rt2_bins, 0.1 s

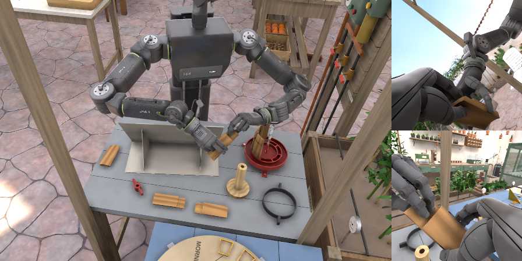R 539 -17 1046, -4 63 -77, 95 26 16, 42, tips 13 13 104, 20 68 105, 5 67 105, -9 36 47, -18 35 43. L 520 29 1084, 30 -72 -63, -7 64 -77, 3, tips 13 -32 105, 19 -47 105, 5 -47 105, -8 -34 50, -18 -33 45. Base. Camera 1250 -279 1837, -70 17 -69, 20 98 3

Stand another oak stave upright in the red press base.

0 128 128 128 128 128 128 163 128 124 128 128 130 128 128 131 128 128 128 128 128 128 128 128 128 128 128 128 128 255 128 128 128 128 128 128 128 128 128 128 128 128 128 128 128 128 128 128
